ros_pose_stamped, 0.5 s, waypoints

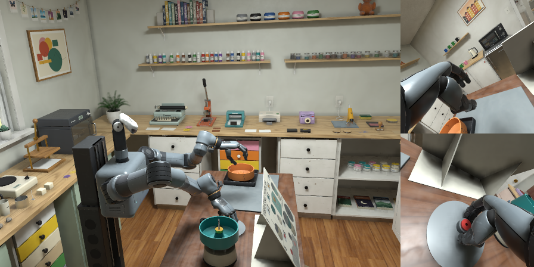R 569 -89 29, 1 -1 -100, 81 -58 1, 45, tips 17 16 123, 26 78 125, 6 78 124, -13 40 67. L 618 184 244, 44 10 -89, -87 -20 -45, 44, tips 16 -17 123, 26 -77 125, 6 -77 125, -15 -77 121. Base. Camera 688 -1488 943, -15 94 -31, 99 15 -5
right_pose: {position: {x: 0.5688, y: -0.0886, z: 0.0293}, orientation: {x: 0.889, y: 0.457, z: 0.001, w: 0.004}}
right_gripper: {position: 0.0451}
right_thumb: {thumb_x: 0.0168, thumb_y: 0.0161, thumb_z: 0.1234}
right_index: {index_x: 0.0263, index_y: 0.0777, index_z: 0.1249}
right_middle: {middle_x: 0.0056, middle_y: 0.0778, middle_z: 0.1244}
right_ring: {ring_x: -0.0131, ring_y: 0.0400, ring_z: 0.0669}
left_pose: {position: {x: 0.6183, y: 0.1843, z: 0.2442}, orientation: {x: -0.761, y: 0.607, z: -0.145, w: 0.179}}
left_gripper: {position: 0.0436}
left_thumb: {thumb_x: 0.0163, thumb_y: -0.0171, thumb_z: 0.1234}
left_index: {index_x: 0.0263, index_y: -0.0771, index_z: 0.1246}
left_middle: {middle_x: 0.0056, middle_y: -0.0774, middle_z: 0.1247}
left_ring: {ring_x: -0.0153, ring_y: -0.0774, ring_z: 0.1211}
base: {forward: 0.0000, left: 0.0000, turn_left: 0.000}

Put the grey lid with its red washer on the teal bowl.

right_pose: {position: {x: 0.5686, y: -0.0888, z: 0.0254}, orientation: {x: 0.889, y: 0.457, z: 0.002, w: 0.004}}
right_gripper: {position: 0.0450}
right_thumb: {thumb_x: 0.0168, thumb_y: 0.0170, thumb_z: 0.1233}
right_index: {index_x: 0.0263, index_y: 0.0764, index_z: 0.1249}
right_middle: {middle_x: 0.0056, middle_y: 0.0766, middle_z: 0.1244}
right_ring: {ring_x: -0.0133, ring_y: 0.0399, ring_z: 0.0663}
left_pose: {position: {x: 0.6182, y: 0.1844, z: 0.2441}, orientation: {x: -0.761, y: 0.607, z: -0.145, w: 0.179}}
left_gripper: {position: 0.0439}
left_thumb: {thumb_x: 0.0164, thumb_y: -0.0171, thumb_z: 0.1235}
left_index: {index_x: 0.0267, index_y: -0.0769, index_z: 0.1252}
left_ring: {ring_x: -0.0154, ring_y: -0.0772, ring_z: 0.1211}
